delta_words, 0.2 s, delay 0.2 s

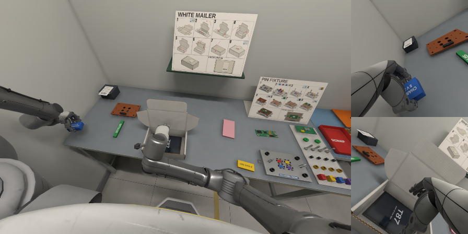R -74 615 348, 2 99 14, 10 -14 98, 104, tips 9 -9 133, 24 112 135, 6 113 136, -11 113 131. L -622 637 452, 0 100 0, 16 0 -99, 42, tips 13 -18 134, 25 -77 135, 6 -77 135, -11 -77 132. Base. Head 10 50. Camera 1548, 0 77 63, 100 0 0

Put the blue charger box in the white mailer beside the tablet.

R right 0t500500500i500500500m500500500r500500500 L up 1 away 1 close 15t502473494i499514497m500507498r500505499 B500500500 E500500
